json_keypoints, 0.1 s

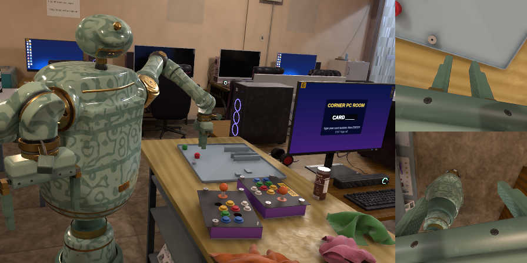R 274 -436 1111, 0 1 -100, -40 -92 -1, 110. L 198 545 968, 0 0 -100, 71 -70 1, 28. Base. Camera 765 -868 1463, -37 89 -27, 91 41 7
{"right": {"points": [273.5, -436.9, 1230.6, 299.7, -375.9, 1111.3, 248.3, -495.3, 1109.8]}, "left": {"points": [197.6, 546.0, 1088.4, 215.1, 528.7, 968.6, 181.1, 562.3, 968.3]}, "base": [0.0, 0.0, 0.000]}

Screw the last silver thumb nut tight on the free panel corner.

{"right": {"points": [273.4, -436.8, 1230.7, 299.7, -375.9, 1111.4, 248.2, -495.2, 1109.9]}, "left": {"points": [164.0, 575.3, 1067.4, 182.5, 560.9, 947.3, 144.8, 590.4, 947.5]}, "base": [0.0, -0.2, 0.000]}
